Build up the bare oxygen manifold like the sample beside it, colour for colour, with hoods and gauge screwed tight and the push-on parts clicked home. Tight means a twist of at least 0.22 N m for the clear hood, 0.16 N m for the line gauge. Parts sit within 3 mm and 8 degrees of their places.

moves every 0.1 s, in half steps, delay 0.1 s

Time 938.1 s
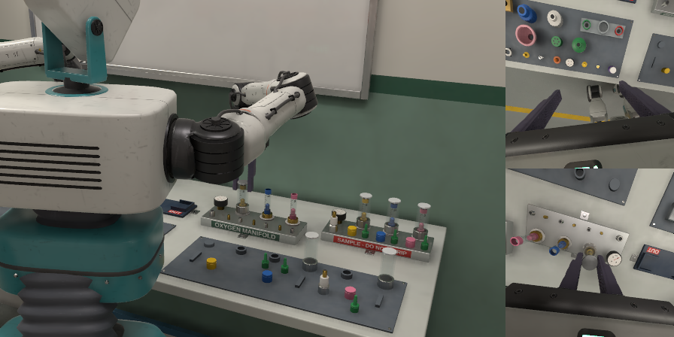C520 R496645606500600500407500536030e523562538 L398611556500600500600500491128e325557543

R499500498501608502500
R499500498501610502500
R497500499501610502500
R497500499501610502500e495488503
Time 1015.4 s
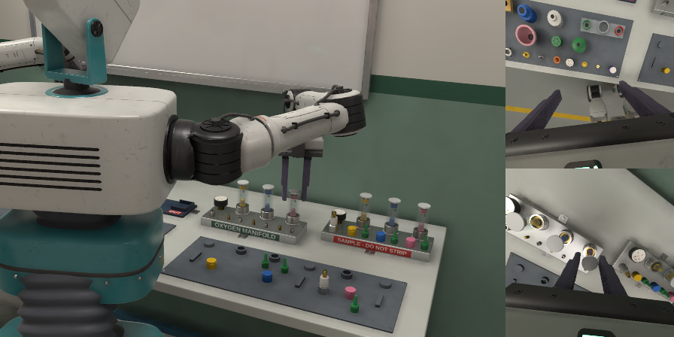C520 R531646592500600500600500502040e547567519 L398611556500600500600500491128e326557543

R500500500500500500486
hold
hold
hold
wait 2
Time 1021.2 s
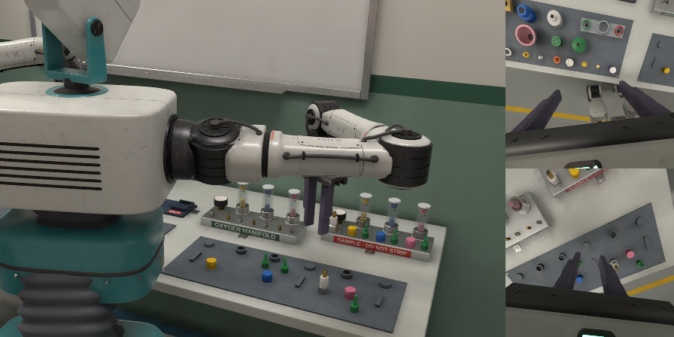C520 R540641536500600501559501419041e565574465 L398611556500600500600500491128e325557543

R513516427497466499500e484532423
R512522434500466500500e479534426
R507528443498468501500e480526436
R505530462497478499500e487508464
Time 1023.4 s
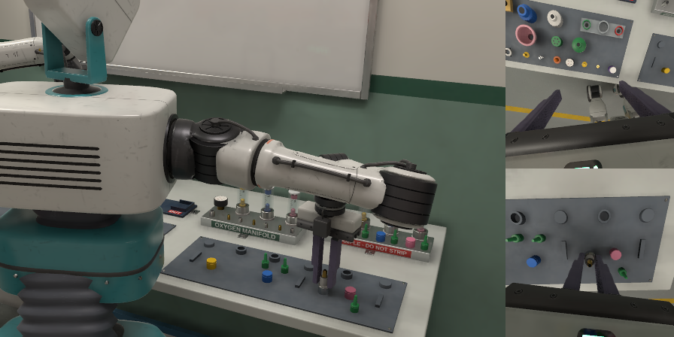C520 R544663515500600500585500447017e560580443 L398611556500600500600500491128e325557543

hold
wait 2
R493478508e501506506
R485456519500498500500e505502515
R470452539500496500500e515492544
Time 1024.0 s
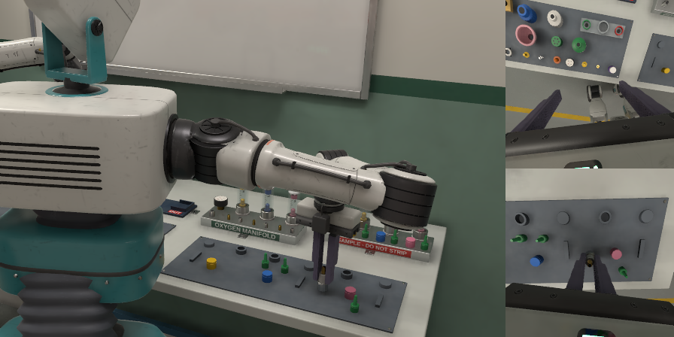C520 R542658517500600500585500448017e560581445 L398611556500600500600500491128e325557543

R454458556498496501500
R445460570498496501500
R439466575501496502500
R437476576503496501500
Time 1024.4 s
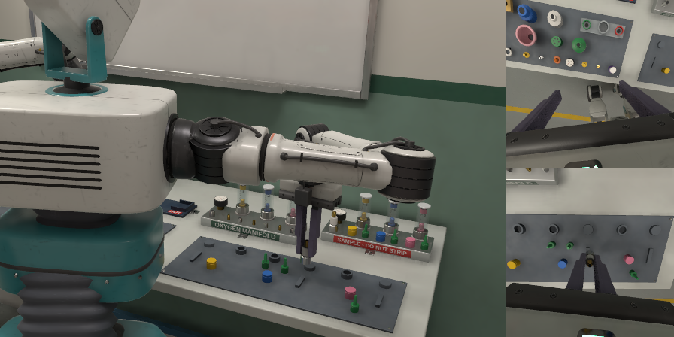C520 R532650529500600499587499450017e564576459 L398611556500600500600500491128e325557543

R438488578501496502500
R436494579501496502500
R435496581502496499500
R434498579502496499500
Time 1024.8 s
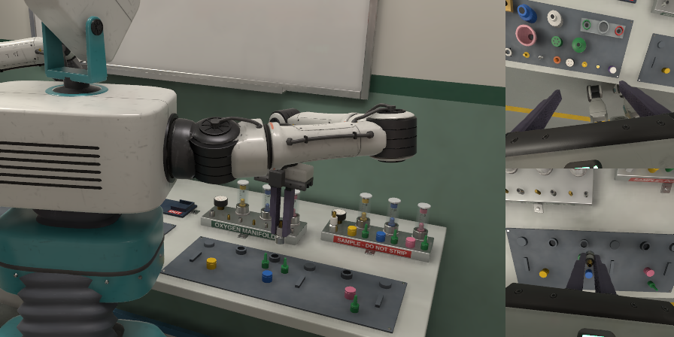C520 R518648547500600499588500453017e563568484 L398611556500600500600500491128e326557543

R436498579501496502500e459474598
R438496578501494502500e452478593
R437496580e449486586
R436498579503496501500e443492582
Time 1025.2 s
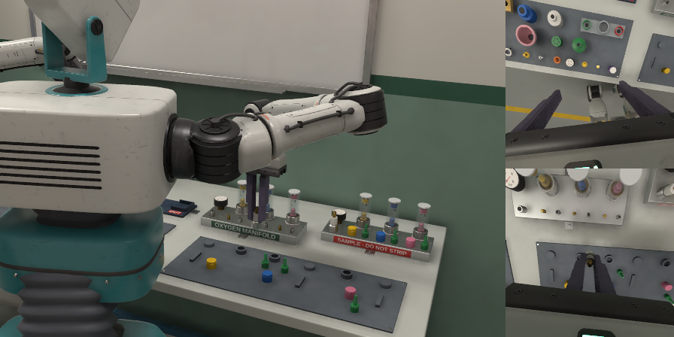C520 R504647564500600499590499456017e554562508 L398611556500600501600500491128e326557543

R436496579503496501500e439494575
R436498579503496501500
R436498579502496499500
R436498579500494500500
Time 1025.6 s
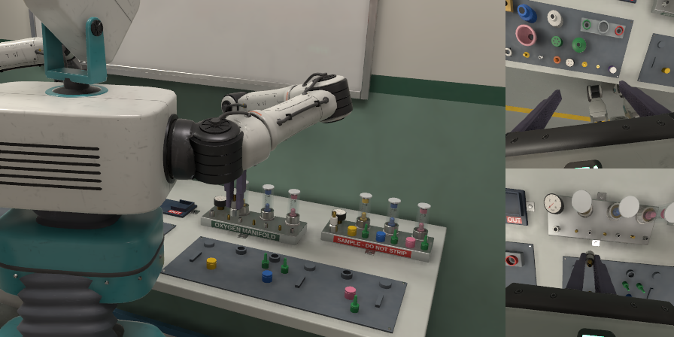C520 R488647584500600499591500459017e536562529 L398611556500600500600500491128e326557543

R440498577
R450508565503496501500
R461518548
R478524529
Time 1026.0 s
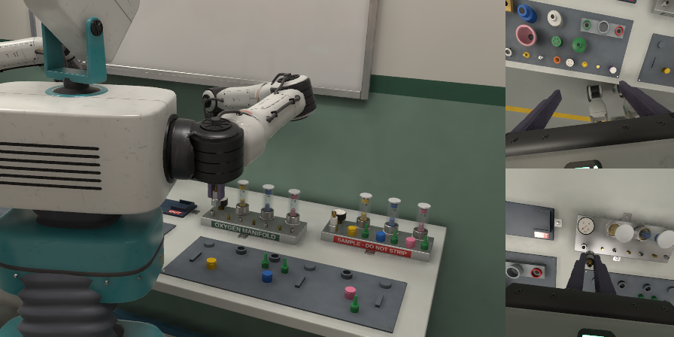C520 R477648597500600499592500461017e523564538 L398611556500600500600500491128e326557543

R491526513
R498518505
hold
hold
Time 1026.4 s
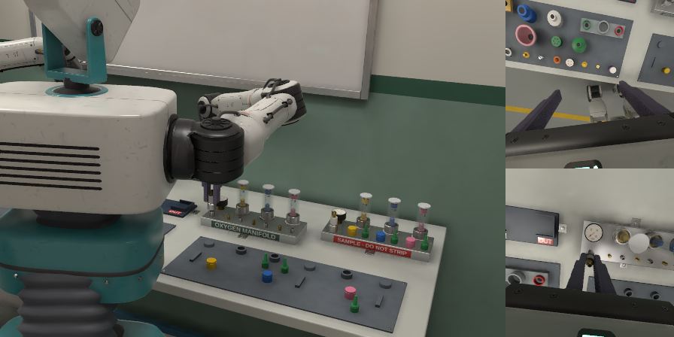C520 R475652600500600500592500461017e518568540 L398611556500600500600500491128e326557543

hold
R502502499
R502506499
R500512500
R500518500
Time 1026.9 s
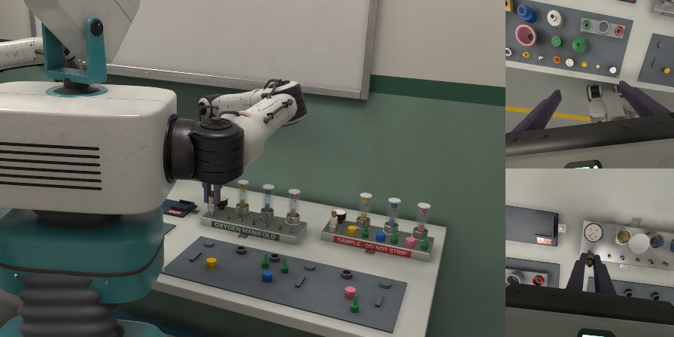C520 R475653600500600500592500461017e518568540 L398611556500600500600500491128e325557543

R500520500500498500500
R500518500
R500512500
hold
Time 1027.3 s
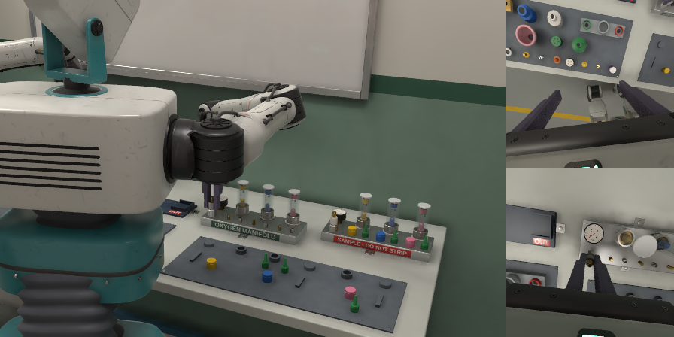C520 R475657600500600500593500462017e518570541 L398611556500600500600500491128e325557543

hold
R500514500
R500528500
R500540500
R500550500
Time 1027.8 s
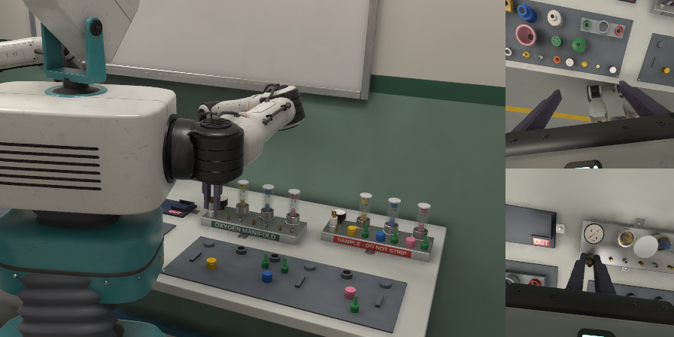C520 R475658600500600501592500462017e517571541 L398610556500600501600500491128e326557543

R501550497
hold
hold
R499528498
R499510498
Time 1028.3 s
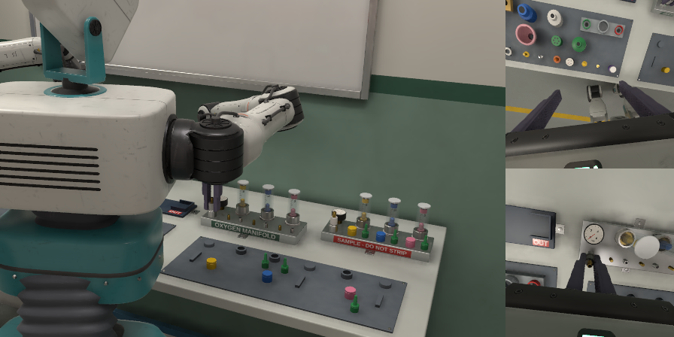C520 R475658600500600501593500462017e517571541 L398611555500600501600500491128e325557543

R499500498e500490500
R499494498
hold
hold
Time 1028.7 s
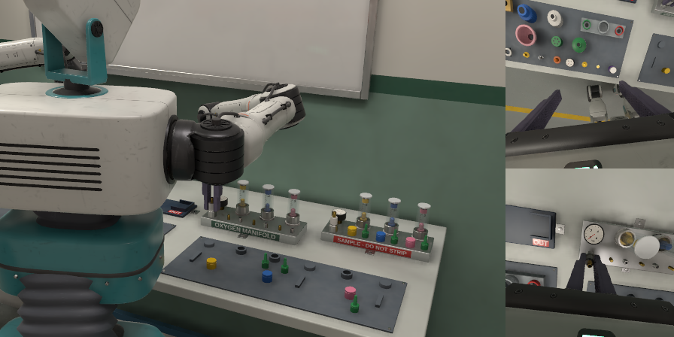C520 R475658600500600501593500462017e518570541 L398611556500600500600500491128e325557543

hold
hold
R499494498498500501511
hold
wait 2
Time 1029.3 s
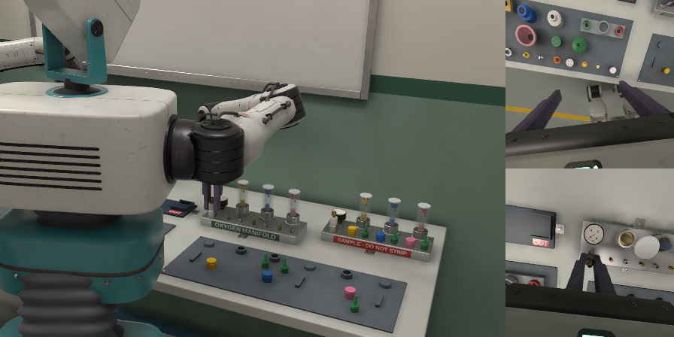C520 R475658600500600501593500462025e518570541 L398611556500600500600500491128e326557543

R502500499
hold
hold
hold
R500476500
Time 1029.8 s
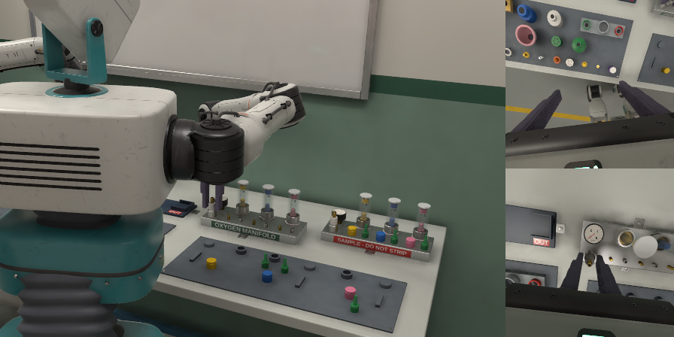C520 R475657600500600500593500462028e518569541 L398611556500600500600500491128e326557543

R501452497500500500515
R502440490
R503448479
R503466456
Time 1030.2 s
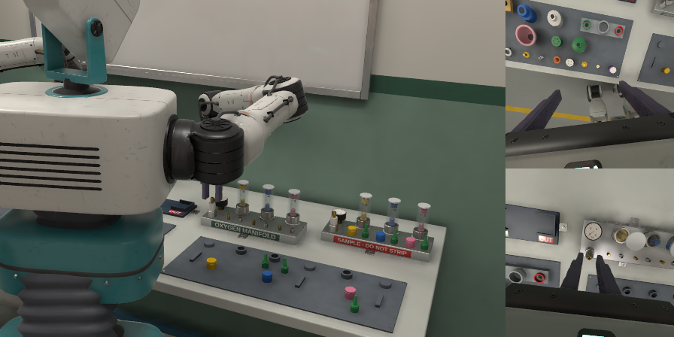C520 R476647598500600500593501462028e521563539 L398611556500600500600500491128e326557543

R504488431
R506506414
R507516407
R507520405e544492467
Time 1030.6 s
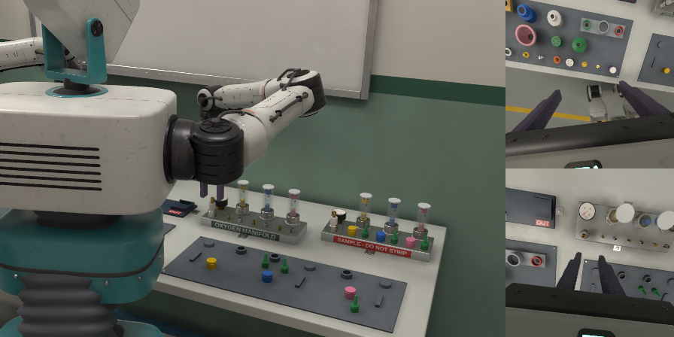C520 R477645582500600501593501462043e532561531 L398611556500600500600500491128e325557543

R507520405
R506520403
R507520403
R507520405
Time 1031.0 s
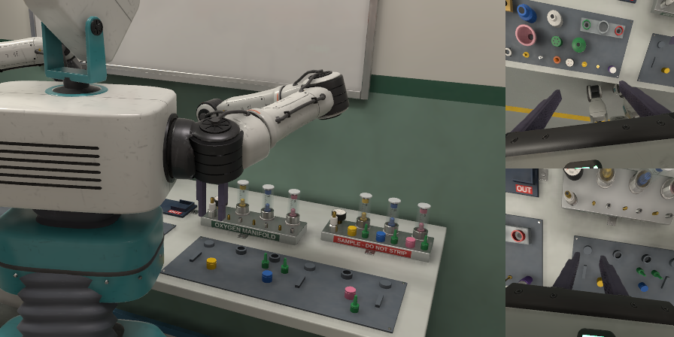C520 R478650561500600501593501462043e542561523 L398611556500600500600500491128e325557543

R506522408
R505526420e519508479
R504532436e512508488
R503532461
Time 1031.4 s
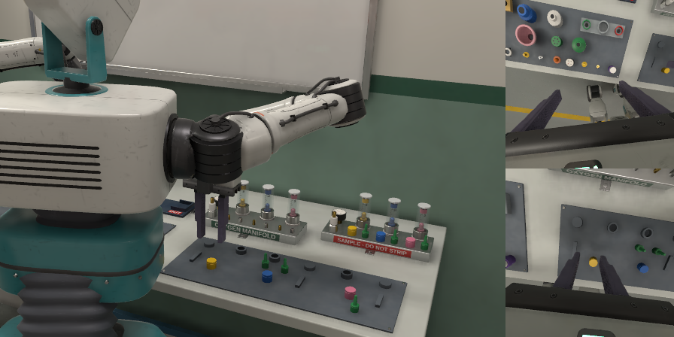C520 R479655543500600501593501462043e547562518 L398611556500600500600500491128e325557543

R503528483
R500516496
hold
hold
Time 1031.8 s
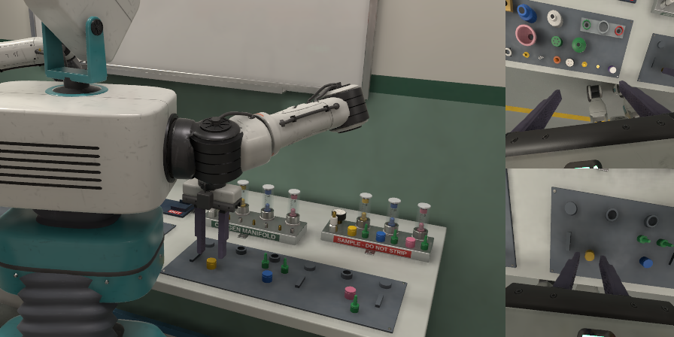C520 R480660539500600500593500462043e547565518 L398611556500600500600500491128e325557543

R500500500
R500502500
R500514500
R500526500
R500530500
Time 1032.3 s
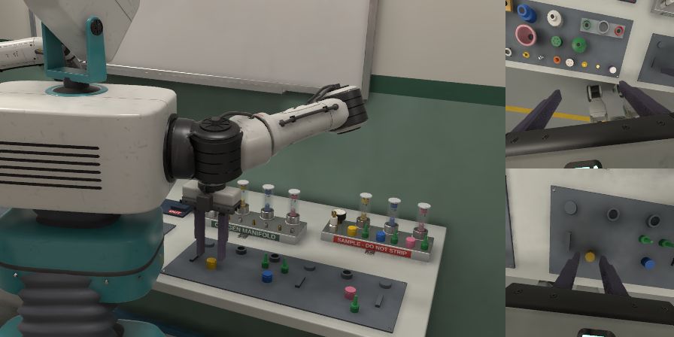C520 R480662539500600500593500462043e547565519 L398611556500600500600500491128e325557543

R500526500
R500516500
R500508500
hold
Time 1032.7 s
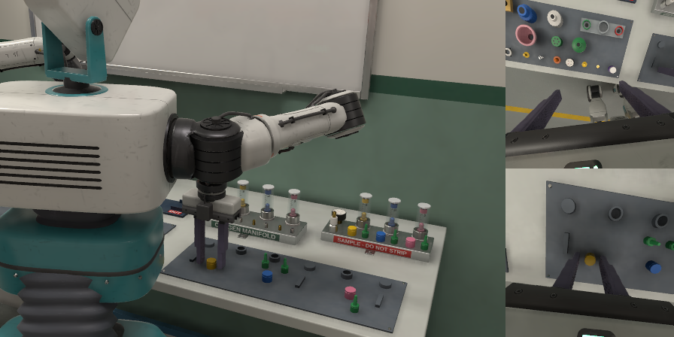C520 R480667539500600500593500462043e546568520 L398611556500600500600500491128e325557543

hold
R500500500500500500460
R500500500500500500460
R500500500500500500460
hold
R500498500500500500461
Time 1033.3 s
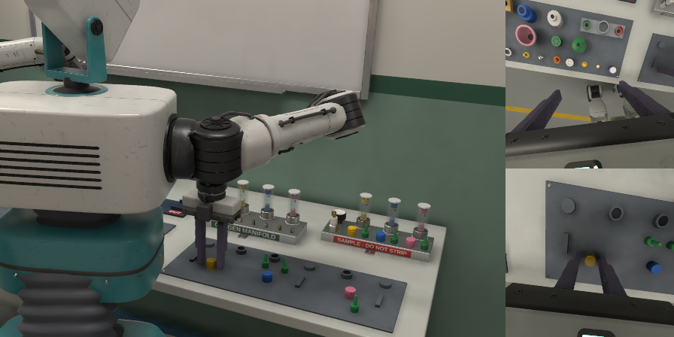C520 R480667539500600500593500462028e546568520 L398611556500600500600500491128e325557543

hold
R501500502
hold
hold
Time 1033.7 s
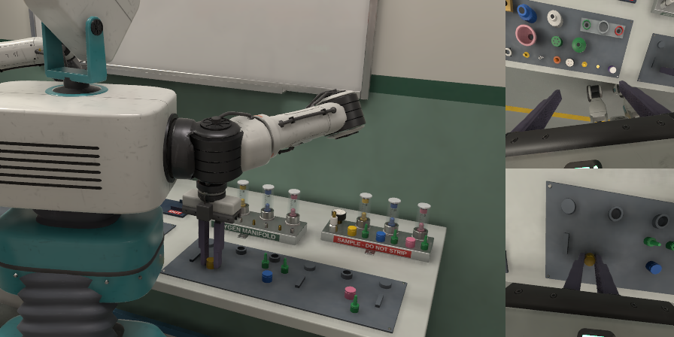C520 R480667539500600500593500462022e546568520 L398611556500600500600500491128e325557543

hold
R502482508
R504464521
R505464542
R508472565
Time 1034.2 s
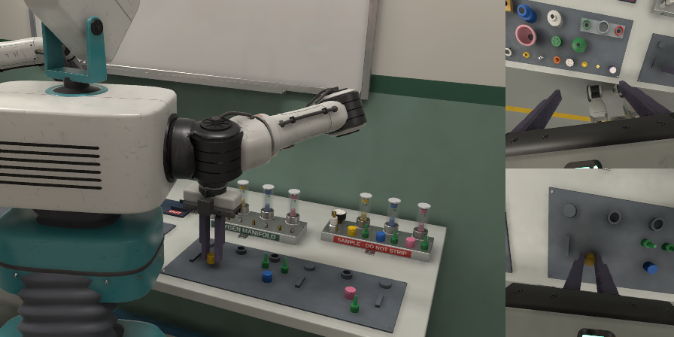C520 R480662542499600500593501462022e546566519 L398611556500600500600500491128e325557543

R511480581
R510482589e478490522
R511482590502500499500e476486523
R512482592
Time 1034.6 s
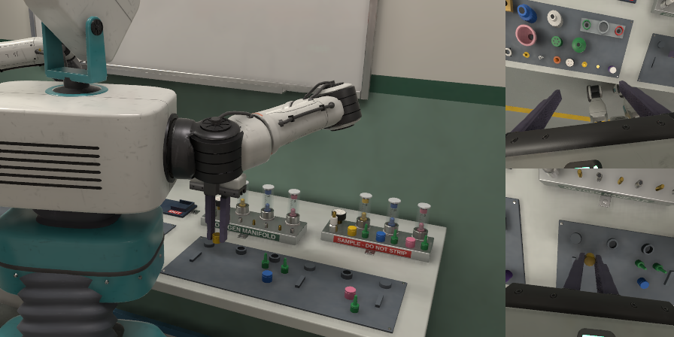C520 R482658558499600499593500462022e543564523 L398611556500600500600500491128e325557543

R514484591
R514484591
R511484590
R511488584
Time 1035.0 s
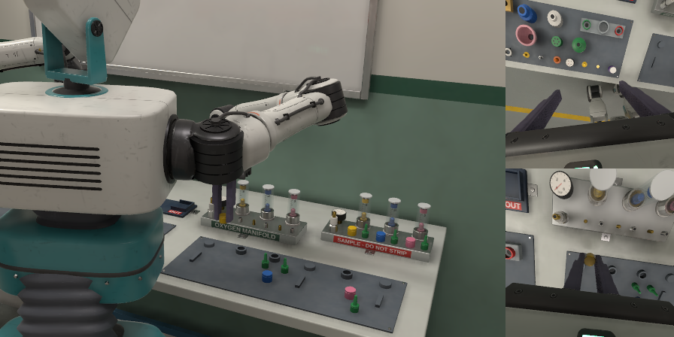C520 R485654581500600499593500462022e535564530 L398611556500600500600500491128e326557543

R510500569
R507512550
R504520531
R503522514
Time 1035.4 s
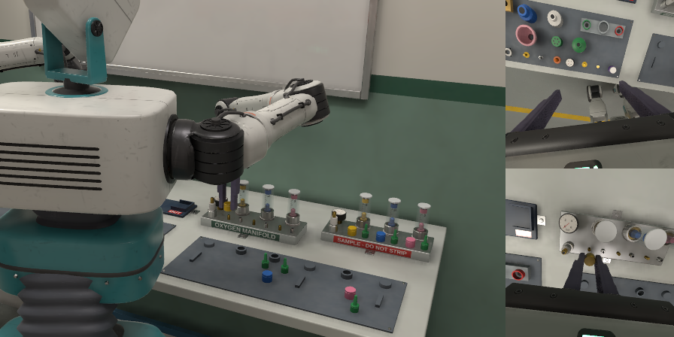C520 R487654593500600499593500462022e529566534 L398611556500600500600500491128e326557543

R503514505
R500506500
hold
hold
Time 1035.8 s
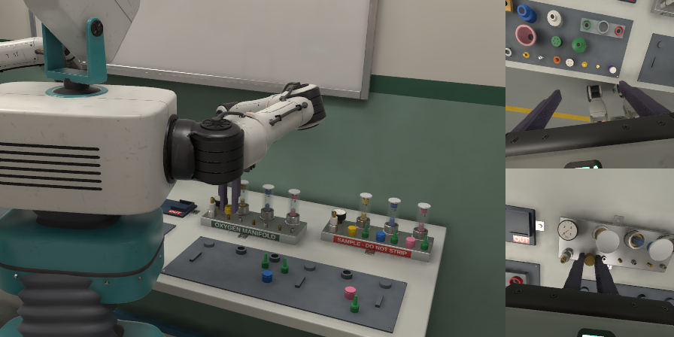C520 R487657595500600500593500462022e528568535 L398611556500600500600500491128e326557543

R499502498
R499506498
R499512498
R500516500
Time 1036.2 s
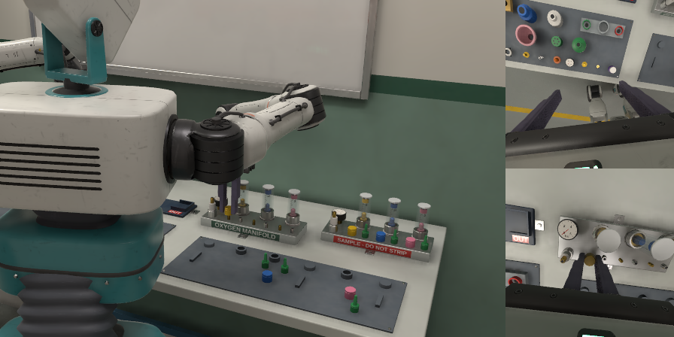C520 R487658595500600500593500462022e528569535 L398611556500600500600500491128e326557543

R500518500
R500516500
R500510500
hold
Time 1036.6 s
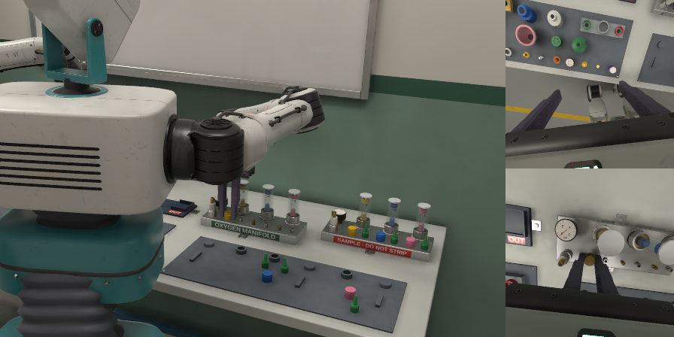C520 R487661595500600500593500462022e528571536 L398611556500600500600500491128e326557543

hold
R500510500
R500520500e496504502
R500528500e495506503
R502536499
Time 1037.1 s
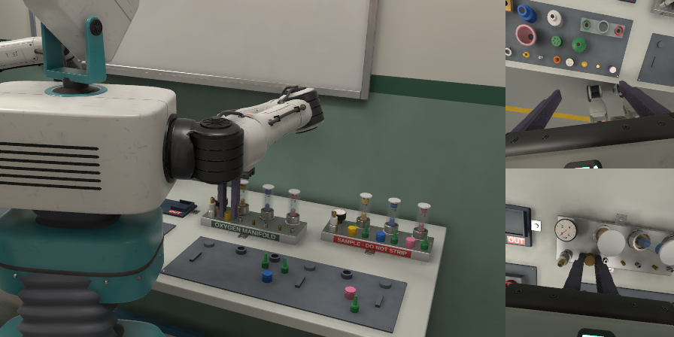C520 R487662595500600501592500462022e527570536 L398610556500600501600500491128e326557543

hold
hold
hold
R500522500
R500510500
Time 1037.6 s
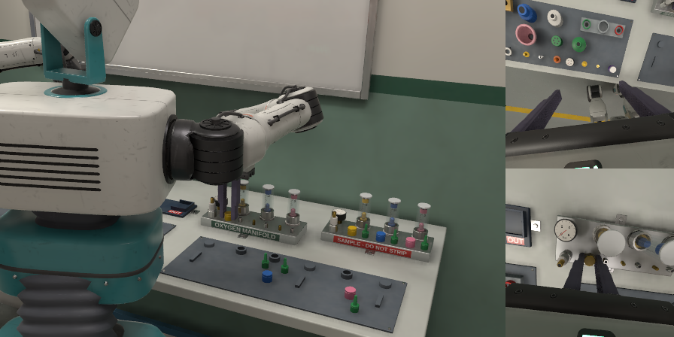C520 R487662595500600501593500462022e527570536 L398611556500600501600500491128e326557543

R500502500
R500496500
R500494500
hold
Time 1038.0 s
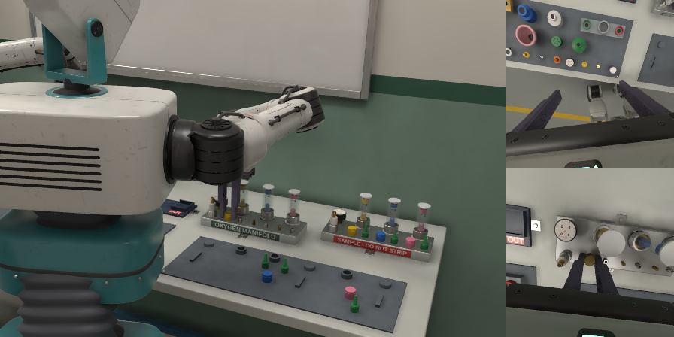C520 R487662595500600501593500462022e528570536 L398611556500600500600500491128e325557543

hold
R500494500498500501510
R500494500498500501507
hold
hold
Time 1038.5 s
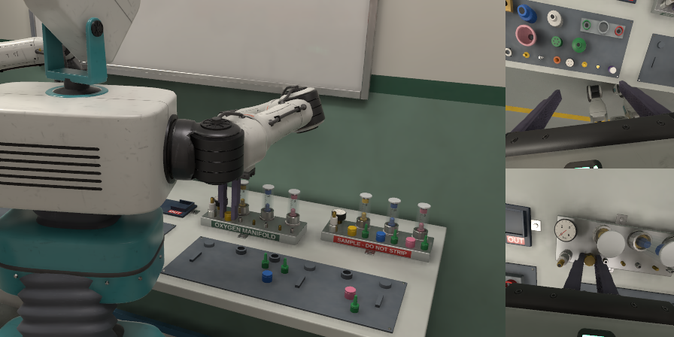C520 R487662595499600500593501462022e528570536 L398611556500600500600500491128e325557543

hold
hold
hold
R499502498
